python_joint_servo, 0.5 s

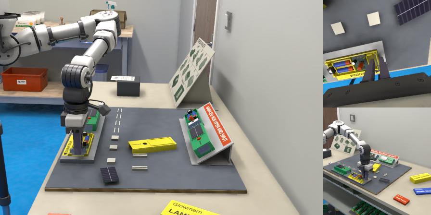R joints -25 103 101 132 88 74 -106, 519 -222 869, 0 1 -100, 1 -100 -1, 13. Torso joints 642. Base. Camera 695 -1172 1346, 6 94 -33, 100 -5 5
arm.servo_j([-0.441, 1.794, 1.767, 2.302, 1.532, 1.285, -1.845])
arm.gripper.move(0.013)
torso.move(0.642)
base.move(0.000, 0.000, 0.000)

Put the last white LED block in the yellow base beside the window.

arm.servo_j([-0.565, 1.841, 1.680, 2.360, 1.453, 1.311, -1.768])
